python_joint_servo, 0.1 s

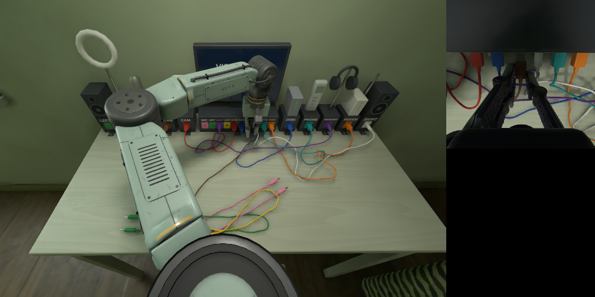R joints -36 98 92 94 -95 -86 -59, 765 -109 55, 4 0 -100, 1 -100 0, 16. Torso joints 608. Base. Head 0 50. Camera 233 0 573, 65 0 -76, 0 -100 0
arm.servo_j([-0.624, 1.705, 1.609, 1.649, -1.666, -1.498, -1.030])
arm.gripper.move(0.016)
torso.move(0.608)
base.move(0.000, 0.000, 0.000)
head.move(0.002, 0.868)

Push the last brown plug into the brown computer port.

arm.servo_j([-0.626, 1.703, 1.609, 1.647, -1.665, -1.497, -1.026])
arm.gripper.move(0.006)
